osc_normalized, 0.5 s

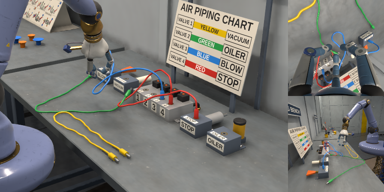R 386 380 147, 9 37 -92, 49 79 37, 26, tips 0 -20 147, 18 11 147, -18 10 146. Base. Camera 273 -1147 714, 17 90 -40, 98 -18 1

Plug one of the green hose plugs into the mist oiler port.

[-0.008, -0.091, -0.325, -0.316, -0.044, 0.472, 0.64, 0.000, 0.000, 0.000, 0.000, 0.000, 0.000, 0.000, 0.000, 0.000, 0.000, 0.000, 0.000]
